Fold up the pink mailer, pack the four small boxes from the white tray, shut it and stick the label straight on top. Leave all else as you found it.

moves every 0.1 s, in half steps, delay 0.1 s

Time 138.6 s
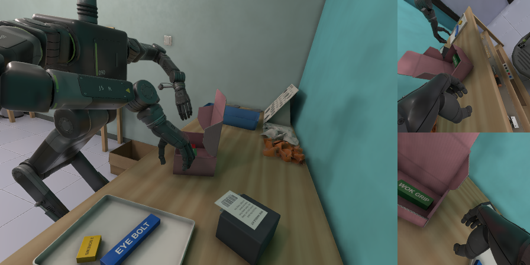C522 R489579378500600500600500495051t515513624i521580626m504580626r487581622l473583609e415517320 L488579502534594503493500600029t515475624i521431625m504431625r487430621l473428609e431506584

R469518392500530500500
R466518391498532501500
R466518391498532501500
R466518391500532500500
R468518390500532500500
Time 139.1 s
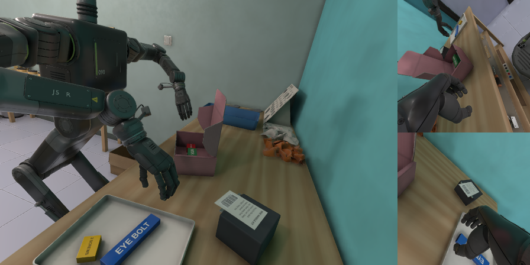C522 R481583352500600500595500470051t515513624i521580626m504580626r487581622l473583609e397514315 L488579501534594503493500600029t515475624i521431625m504431625r487430621l473428609e432506584

R469518392500532500500
R476514414500524500500
R486508452500514500500
hold
hold
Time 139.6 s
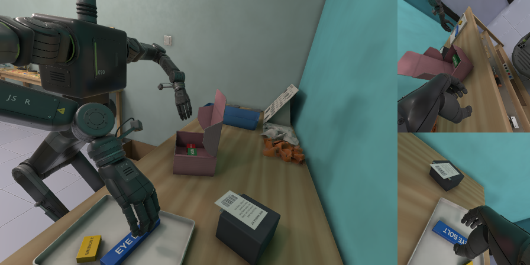C522 R475586333500600501588500452051t515513624i521580626m504580626r487581622l473583609e385511314 L487579501534594503493499600029t515475624i521431625m504431625r487430621l473428609e432506584

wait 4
R501500502
hold
hold
hold
R502536499t500501500i500499500m500499500r500499500l500499500
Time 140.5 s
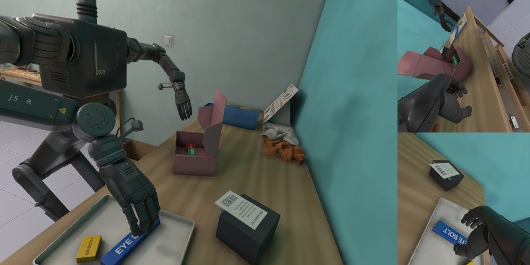C522 R475586333500600500588500452051t515513624i521580626m504580626r487581622l473583609e385511314 L488579501534594503493499600029t515475624i521431625m504431625r487430621l473428609e432506584

R501568497
R501578497
R502556499500502500500
R503530501
hold
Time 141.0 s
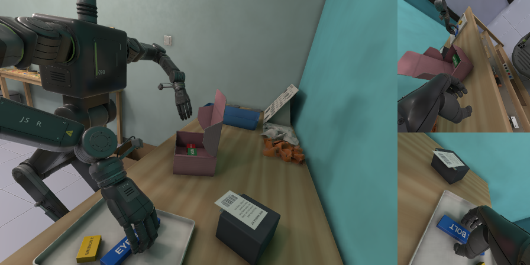C522 R475599333500600500588500452050t515514624i521579626m504579626r487580622l473582609e389515314 L488579501534594503493499600029t515475624i521431625m504431625r487430621l473428609e432506584

R500500500
hold
hold
Rt500505500i500495500m500494500r500495500l500496500
hold
Rt500505500i500494500m500494500r500494500l500496500
